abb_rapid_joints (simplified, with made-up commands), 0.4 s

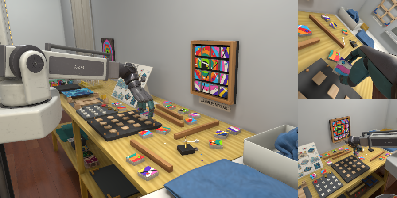R joints -41 78 58 -36 -88 109, 513 257 894, 2 1 -100, 46 -89 0, 46, tips 15 14 122, 24 75 123, 6 75 123, -8 29 64, -17 31 57. Torso joints 704. Base. Camera 268 -893 1289, 21 94 -26, 97 -23 -4
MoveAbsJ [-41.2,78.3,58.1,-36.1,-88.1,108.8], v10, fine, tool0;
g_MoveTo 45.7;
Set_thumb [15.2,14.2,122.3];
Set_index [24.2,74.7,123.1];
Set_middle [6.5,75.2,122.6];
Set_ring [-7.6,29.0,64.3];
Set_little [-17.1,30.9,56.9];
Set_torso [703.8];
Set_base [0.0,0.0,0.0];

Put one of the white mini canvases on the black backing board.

MoveAbsJ [-46.4,75.6,79.3,-31.6,-94.9,122.9], v300, fine, tool0;
g_MoveTo 30.8;
Set_thumb [17.2,40.2,116.0];
Set_index [21.8,58.5,120.3];
Set_middle [6.0,61.9,118.8];
Set_ring [-7.8,29.3,63.2];
Set_little [-16.5,30.9,57.4];
Set_base [0.2,0.0,0.0];
